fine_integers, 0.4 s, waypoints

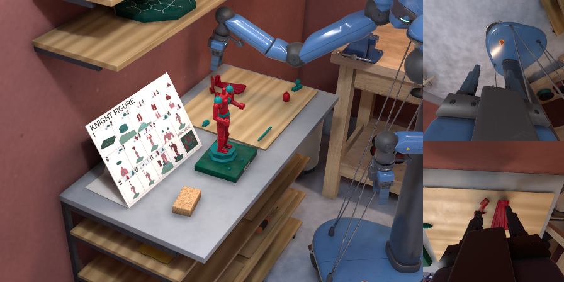R 647 -453 983, 13 -7 -99, -37 -93 2, 53. L 134 216 811, -7 0 -100, 0 -100 0, 58. Base. Camera 847 1809 2170, -7 -82 -57, -100 8 1
64738,-45339,98285,30344,-5846,2207,5272,13361,21623,81071,31383,-53,-1047,5826,0,0,0

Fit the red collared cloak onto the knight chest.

64796,-49108,94899,29814,-9147,1044,5272,13372,21640,81053,31384,-53,-1054,5826,-5,20,2
